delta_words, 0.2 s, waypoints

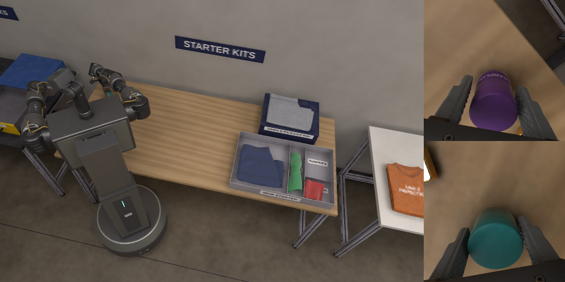R -688 1656 1588, 0 100 0, -37 0 93, 58. L -800 1647 1389, 0 100 0, -37 0 93, 53. Base. Camera 1681, 4 81 58, 100 -5 0

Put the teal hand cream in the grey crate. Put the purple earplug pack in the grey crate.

R near 1 close 5 L near 1 close 5
